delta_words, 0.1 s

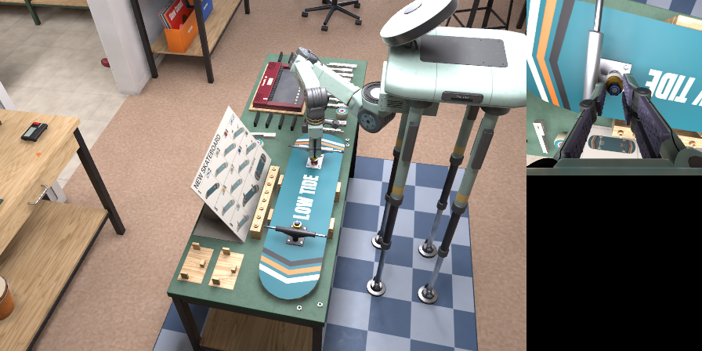R 110 1214 1274, 0 100 0, -5 0 -100, 23. Base. Camera 1346, -5 72 69, 100 7 0

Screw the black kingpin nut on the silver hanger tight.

R down 1 ccw 27 B500500500
